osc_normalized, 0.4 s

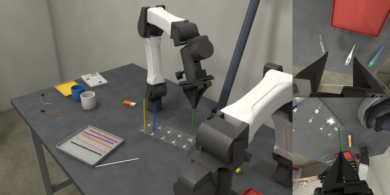R 139 -17 166, 13 45 -88, -96 27 -1, 3. L 399 296 109, -5 -1 -100, 5 100 -2, 75. Camera 822 521 655, -58 -67 -47, -75 66 -2

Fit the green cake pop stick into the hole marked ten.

[-0.001, 0.004, -0.019, 0.002, 0.003, -0.008, 1.00, 0.000, 0.000, 0.000, 0.000, 0.000, 0.000, -1.00]
